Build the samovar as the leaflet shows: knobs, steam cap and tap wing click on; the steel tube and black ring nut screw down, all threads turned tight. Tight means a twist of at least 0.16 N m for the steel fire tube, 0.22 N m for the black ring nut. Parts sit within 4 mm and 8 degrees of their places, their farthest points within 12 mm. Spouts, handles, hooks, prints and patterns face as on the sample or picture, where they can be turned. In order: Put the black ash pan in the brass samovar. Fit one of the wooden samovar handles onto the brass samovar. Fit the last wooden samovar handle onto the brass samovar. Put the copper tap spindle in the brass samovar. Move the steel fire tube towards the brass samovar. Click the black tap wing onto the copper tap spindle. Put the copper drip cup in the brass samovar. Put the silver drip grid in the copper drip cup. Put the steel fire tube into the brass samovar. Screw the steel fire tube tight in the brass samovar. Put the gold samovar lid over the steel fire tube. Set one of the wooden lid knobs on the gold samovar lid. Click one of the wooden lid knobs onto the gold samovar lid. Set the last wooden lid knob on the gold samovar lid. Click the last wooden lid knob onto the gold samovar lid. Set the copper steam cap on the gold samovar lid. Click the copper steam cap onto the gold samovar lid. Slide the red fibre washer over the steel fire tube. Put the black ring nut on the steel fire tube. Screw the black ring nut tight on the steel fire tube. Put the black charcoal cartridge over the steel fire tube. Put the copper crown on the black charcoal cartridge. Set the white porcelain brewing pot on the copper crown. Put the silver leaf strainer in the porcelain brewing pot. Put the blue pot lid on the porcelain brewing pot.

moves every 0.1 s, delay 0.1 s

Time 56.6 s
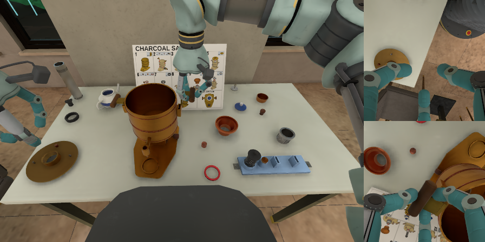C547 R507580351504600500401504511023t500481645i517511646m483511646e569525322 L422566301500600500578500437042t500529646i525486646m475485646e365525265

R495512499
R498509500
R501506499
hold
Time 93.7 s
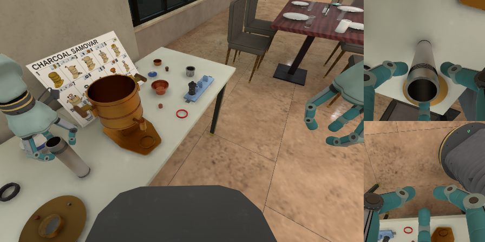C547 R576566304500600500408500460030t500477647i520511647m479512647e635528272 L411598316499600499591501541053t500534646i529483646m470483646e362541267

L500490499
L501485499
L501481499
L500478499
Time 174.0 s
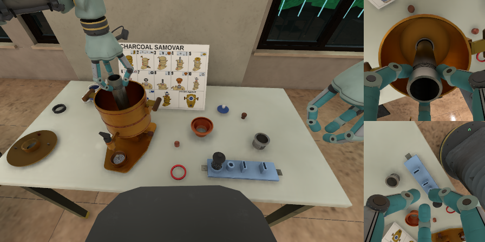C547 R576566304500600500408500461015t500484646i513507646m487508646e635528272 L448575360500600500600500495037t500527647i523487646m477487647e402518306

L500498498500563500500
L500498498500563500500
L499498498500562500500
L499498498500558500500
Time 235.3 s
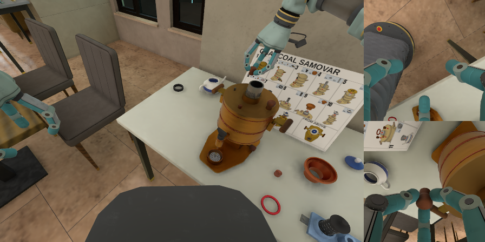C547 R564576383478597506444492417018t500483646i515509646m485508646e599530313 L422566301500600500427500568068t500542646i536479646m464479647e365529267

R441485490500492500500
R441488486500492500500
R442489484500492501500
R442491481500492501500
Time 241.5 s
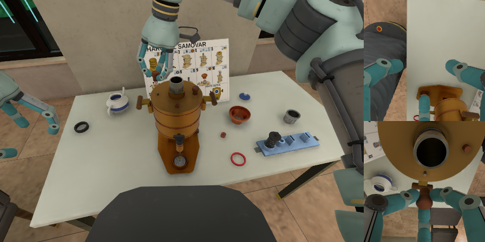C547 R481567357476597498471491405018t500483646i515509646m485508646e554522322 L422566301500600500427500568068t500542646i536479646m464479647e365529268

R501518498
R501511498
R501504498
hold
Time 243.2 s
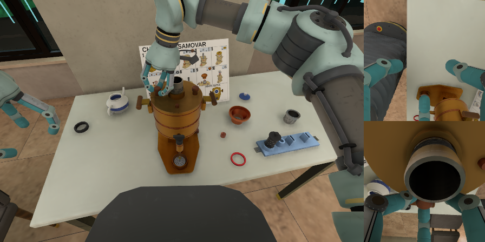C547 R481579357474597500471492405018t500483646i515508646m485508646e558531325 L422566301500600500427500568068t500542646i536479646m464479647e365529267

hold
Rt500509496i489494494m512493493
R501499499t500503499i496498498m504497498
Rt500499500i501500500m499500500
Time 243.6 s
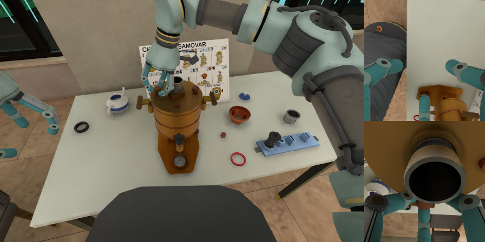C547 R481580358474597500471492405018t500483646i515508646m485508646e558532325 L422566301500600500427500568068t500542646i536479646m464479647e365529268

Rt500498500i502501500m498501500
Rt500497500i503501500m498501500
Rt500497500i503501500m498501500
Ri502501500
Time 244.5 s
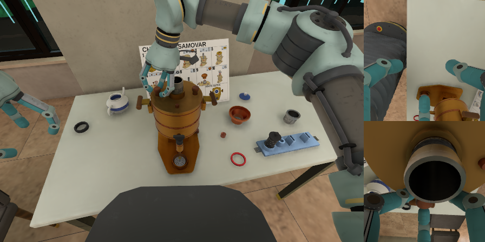C547 R481580357474597500471492405028t500478646i520510646m481510647e558531325 L422566301500600500427500568068t500542646i536479646m464479647e365529267

R501486499500500499500t500504500i496499500m504498500
R500487498500500493500i496498500
R498491498500500486500t500505500i496498500m505498500
R497493498501500481500t500505500i496497500m505498500
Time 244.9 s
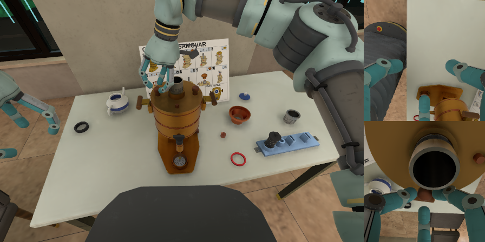C547 R481575358477597500471493405024t500480646i518510647m483509647e556528324 L422566301500600500427500568068t500542646i536479646m464479647e365529267

R497494498501500481500t500504500i496498500m505498500
R499495498501500487500t500504500i496498500m505497500
R501496498t500505500i496498500m505497500
Ri496497500
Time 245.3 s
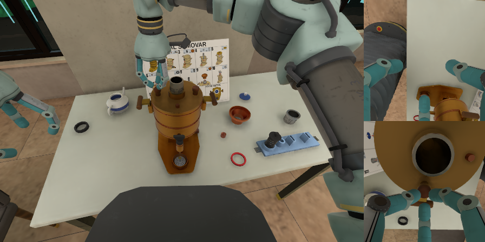C547 R480574357497600500470499405014t500485646i514508647m487508647e542520320 L422566301500600500427500568068t500542646i536479646m464479647e366529267

R503499499500500500500t500504498i495497497m506497497
Rt500512494i484491490m516490490
R500500499t500503499i496498498m504497498
Rt500502499i496498499m504498498
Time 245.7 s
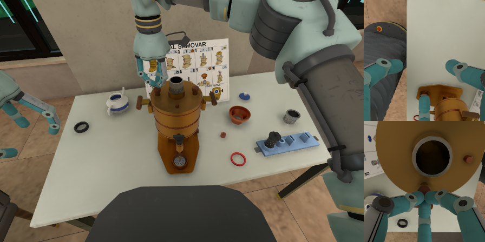C547 R481573357500600500470500405000t500492645i507504644m494503645e541520320 L422566301500600500427500568068t500542646i536479646m464479647e365529268

R501501499t500500501i499500500m501499499
R502503498t500499501i501501501m497502501
R502505498t500499501i501501501
R501507498i501501501
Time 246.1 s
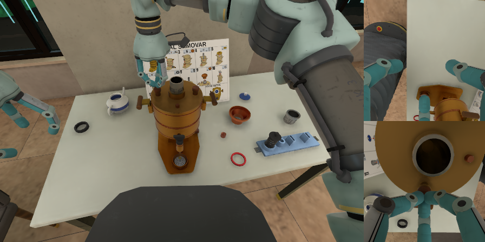C547 R481574357500600500470500405001t500491646i508504645m493504646e541520320 L422566301500600500427500568068t500542646i536479646m464479647e366529268

R501509499
R501510499
R501514499i500500501m500500501
R501516499
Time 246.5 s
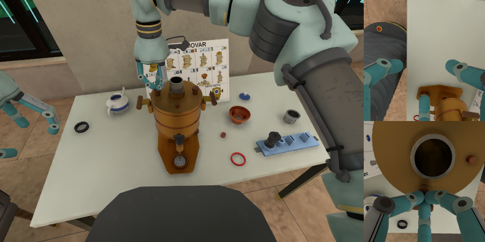C547 R480576358499600501470501405003t500491646i508505646m491505646e541521321 L422566301500600500427500568068t500542646i536479646m464479647e365529268

R501517500t500503499i497499499m503498499
R501518500t500507496i492496495m509495495
Rt500512494i486493492m514492491
Rt500514493i484491490m516491490
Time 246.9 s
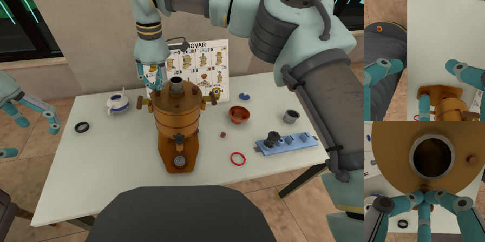C547 R480576358499600502470501405003t500490646i508504645m492505646e541522322 L422566302500600500427500568068t500542646i536479646m464479647e365529269

Rt500518490i481489486m522486484
Rt500519488i479488483m524484481
R502516498m523485482
R501513497t500517490i480488484m521486484
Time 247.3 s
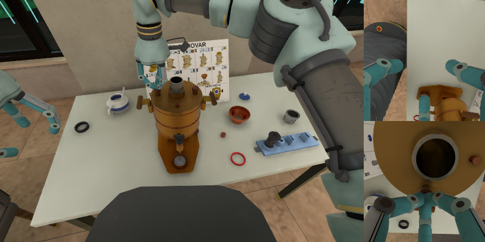C547 R480576359499600502470502405000t500494644i505503643m495505644e542522322 L422566302500600500427500568068t500542646i536479646m464479647e365529269

R501508497t500518489i479488482m522486482
R501500496i478487482m523486482
R502490496498501500500
R504478492499503501500
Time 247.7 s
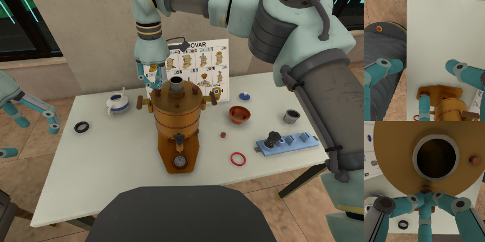C547 R480576358499600502470501405000t500494644i505503643m495504643e541522321 L422566302500600500427500568068t500542646i536479646m464479647e365529268

R508467489500505502500t500518489i479488484m522487483
R514466482500507503500t500517490i480489485m520488484
R520472478500509504500t500516490i482490486m519488485
R527481476499510505500t500508494i489495492m511493491
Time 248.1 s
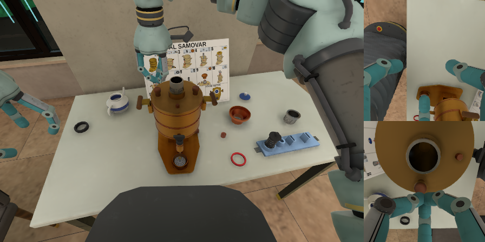C547 R482567355498600501465500406000t500493645i505502644m495504644e545516319 L422566301500600500427500568068t500542646i536479646m464479647e366529268

R534489477499511505500t500492500i505504500m495502499
R540497478499512505500t500481502i517510503m483509502
R544503480499513505500t500482503i518511504m483509503
R549508483498514505500
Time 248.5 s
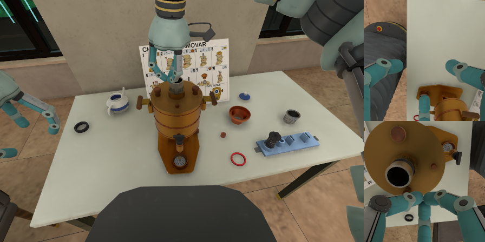C547 R493563347492600501452497412009t500485645i510505644m490506644e563514318 L422566301500600500427500568068t500542646i536479646m464479647e365529268

R553511486498514505500i506504501e560521494
R557514490498515504500t500498500e559524491
R559516493497515504500m499501500
R560518497497516503500
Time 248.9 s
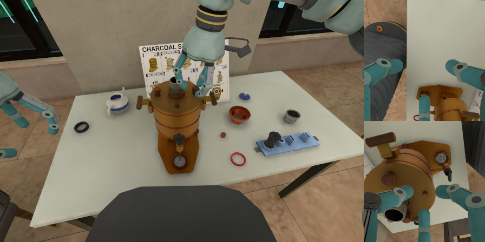C547 R511566342485599502438492422037t500473647i523513647m477513646e585521316 L422566301500600500427500568068t500542646i536479646m464479647e365529268

R560519501497516502500
R559521505497516501500
R557522509497516500500
R553525514497516499500
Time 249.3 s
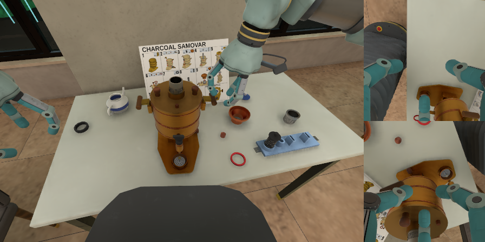C547 R530573342483598501425488435038t500473647i523513647m477513646e604529309 L422566301500600500427500568068t500542646i536479646m464479647e365529267

R548527519497516497500
R535532524498514496500
R521537526498512496500
R503543525499508495500
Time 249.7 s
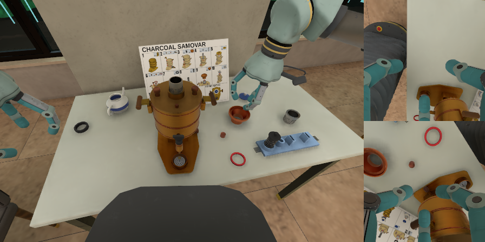C547 R550584349485599501412487454038t500473647i523513647m477514646e613535304 L422566301500600500427500568068t500542646i536479646m464479647e365529268

R491548521499505494500
R483553515500502493500
R482556508501501494500
R485556503501500494500
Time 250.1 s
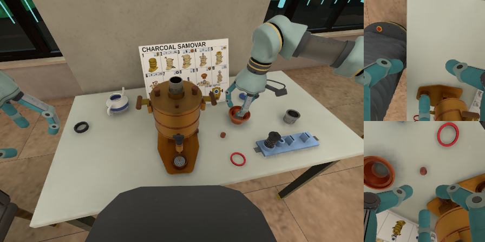C547 R550599356490600500408491461038t500473647i523513647m477514646e607543310 L422566301500600500427500568068t500542646i536479646m464479647e365529267

R490552501501500495500
R495544500500500496500
R498535500
R500523500500500499500
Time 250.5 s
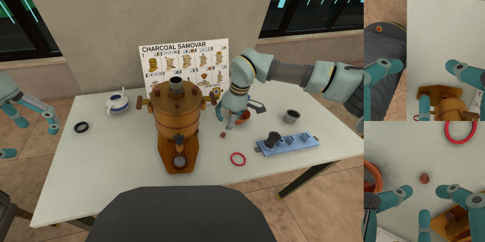C547 R545621358498600500408499461038t500473647i523513647m477514646e601553315 L422566301500600500427500568068t500542646i536479646m464479647e365529267

R500514499
hold
hold
hold
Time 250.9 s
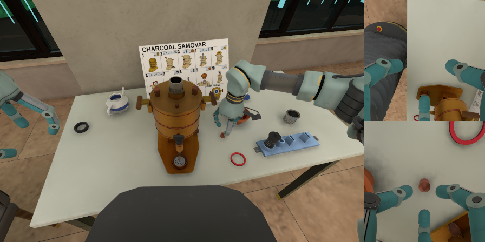C547 R545628358499600500408499461038t500473647i523513647m477514646e600557315 L422566301500600500427500568068t500542646i536479646m464479647e365529267

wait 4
R500498500
hold
hold
hold
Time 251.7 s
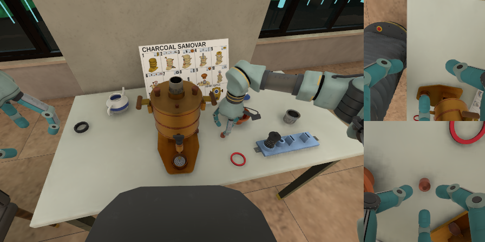C547 R545628359499600500408499461038t500473647i523513647m477514646e600557315 L422566301500600500427500568068t500542646i536479646m464479647e365529267

R501504499
R501509498
R501516498500500499500
R500520498
R500522498
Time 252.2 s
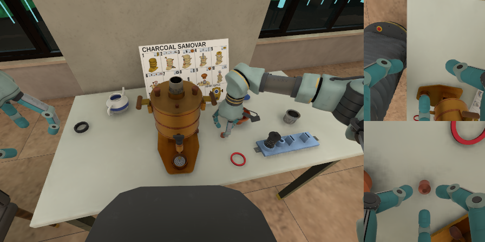C547 R545631358500600500408500461038t500473647i523513647m477514646e600559315 L422566301500600500427500568068t500542646i536479646m464479647e365529267

R501519499t500505500i496498500m503498500
R501514499t500506500i495497500m504498500
R501509499t500506500m504498500
Rt500506500i495497500m504498500
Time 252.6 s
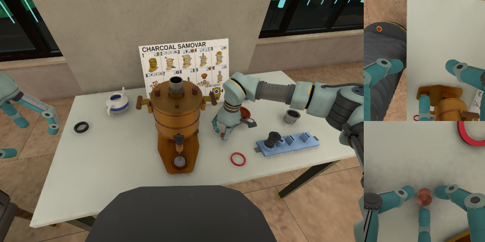C547 R545638358500600500408500461032t500477647i521512647m479512647e599563315 L422566301500600500427500568068t500542646i536479646m464479647e365529267

Rt500506500i495497500m504497500
Rt500506500i495497500m504497500
Rt500506500i495497500m504497500
Rt500501500i499499500m504498500
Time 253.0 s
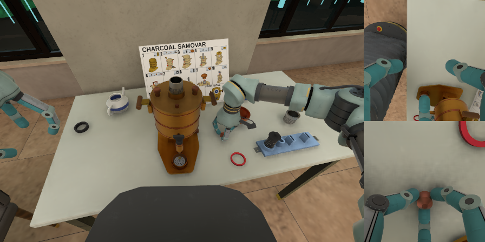C547 R545639358500600500408500461020t500483647i516509647m483510647e599564315 L422566301500600500427500568068t500542646i536479646m464479647e365529268

Rt500505497i494496496m506497497
Rt500510494i487493492m512493493
Rt500514493i483490490m516491490
hold
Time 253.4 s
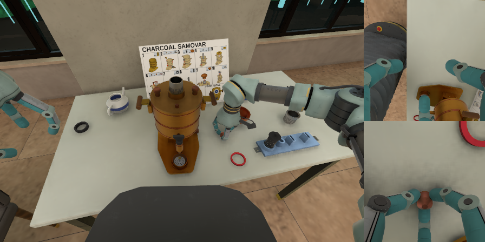C547 R545639358500600500408500461017t500485647i515508647m484509647e599564315 L422566301500600500427500568068t500542646i536479646m464479647e365529267

hold
R500497499t500512494
R501493499
R502483497501500500500
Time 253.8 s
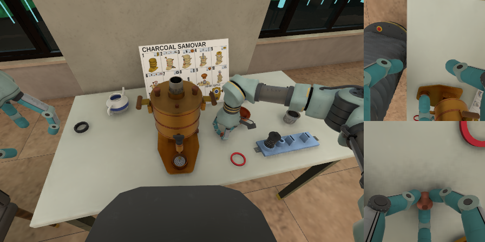C547 R545640358500600500408500461015t500486646i514508646m485509646e599564315 L422566301500600500427500568068t500542646i536479646m464479647e365529267

R504472495
R507460490
R509451486
R509446480501500499500
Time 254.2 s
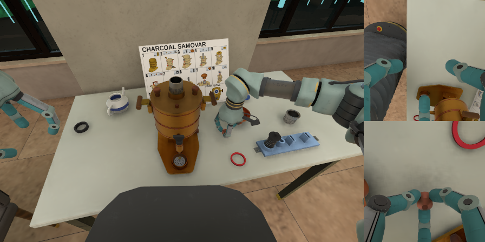C547 R546633357500600501408501461015t500486646i514508646m485509646e601559314 L422566301500600500427500568068t500542646i536479646m464479647e365529267

R507445476e513464491
R502445472
R496446470500499499500
R488448470500496499500
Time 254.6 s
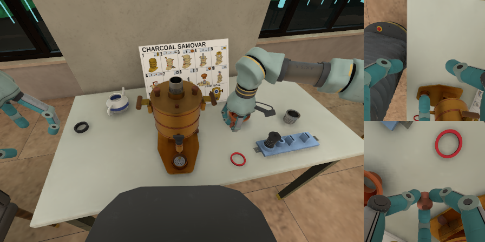C547 R548612349501600502408502461015t500486646i514508646m485509646e607546310 L422566301500600500427500568068t500542646i536479646m464479647e365529267

R480451471500493499500
R471454474500490500500
R464457478499489500500
R458460483499490500500
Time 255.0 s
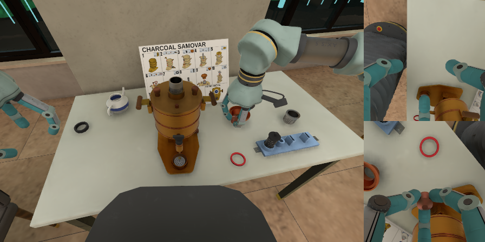C547 R542594339502600503411503454015t500486646i514508646m485509646e606535310 L422566301500600500427500568068t500542646i536479646m464479647e365529268

R454464488499492500500
R450467494499495501500
R449470499
R450474505
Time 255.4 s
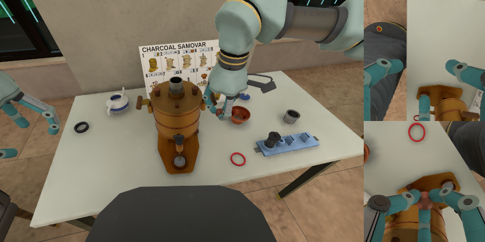C547 R526581334502600502417503445015t500486646i514508646m485509646e593526315 L422566301500600500427500568068t500542646i536479646m464479647e365529268

R454478508
R459483511499500501500
R463487513
R470494514
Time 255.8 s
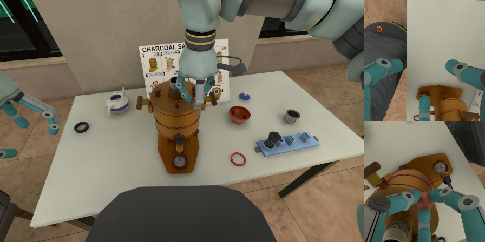C547 R508572337501600501417502444015t500486646i514508646m485509646e575520319 L422566301500600500427500568068t500542646i536479646m464479647e365529267

R476502513500500501500
R484509510
R490513507
R496512503
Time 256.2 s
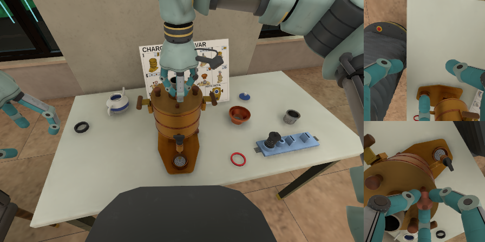C547 R498572342501600500417501445015t500486646i514508646m485509646e565520321 L422566301500600500427500568068t500542646i536479646m464479647e365529268

R499509500
R501505499
hold
hold
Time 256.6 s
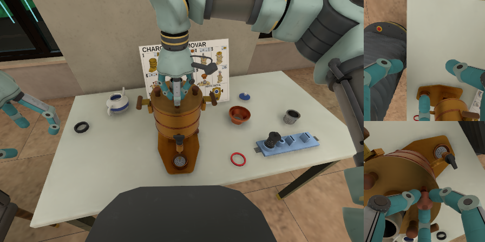C547 R497576343500600500417501444015t500486646i514508646m485509646e564523322 L422566301500600500427500568068t500542646i536479646m464479647e365529268

hold
R501500499
R501501499
R502503499
R502505499
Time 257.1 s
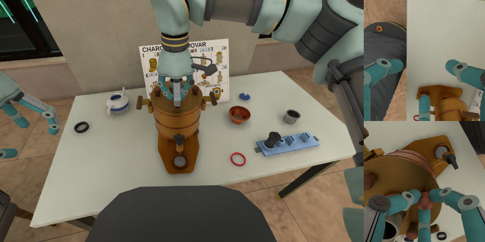C547 R497577343500600501417501444015t500486646i514508646m485509646e564523322 L422566301500600500427500568068t500542646i536479646m464479647e365529268

R502507499
R502507499
R502507499
R501507499
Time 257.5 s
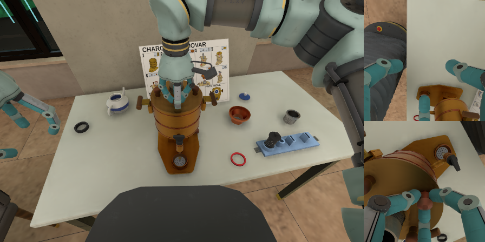C547 R497580343500600500417500445015t500486646i514508646m485509646e564525322 L422566301500600500427500568068t500542646i536479646m464479647e365529267

R501506499
R501503499i485490492m515490491
R501501499
hold
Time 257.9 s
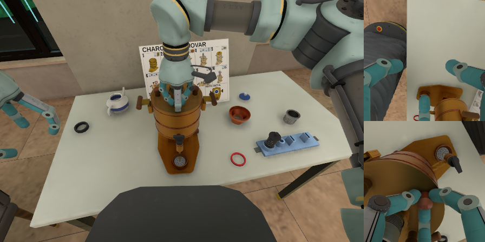C547 R497582343500600500417501444015t500486646i514508646m485509646e565527323 L422566301500600500427500568068t500542646i536479646m464479647e365529267

hold
hold
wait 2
R501500499
hold
